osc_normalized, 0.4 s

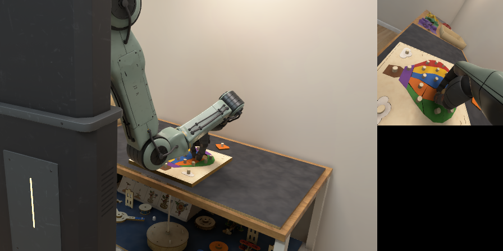R 532 -95 44, -4 2 -100, 57 82 0, 0, tips 19 43 149, 21 70 150, 8 53 78, -13 51 69. Base. Camera -655 -477 579, 89 32 -32, 36 -93 8

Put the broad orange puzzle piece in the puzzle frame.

[0.000, 0.000, 0.000, 0.000, 0.000, 0.000, 0.90, -0.008, -0.071, 0.010, -0.011, 0.073, 0.011, 0.000, 0.000, 0.000, 0.000, 0.000, 0.000, 0.000, 0.000, 0.000]
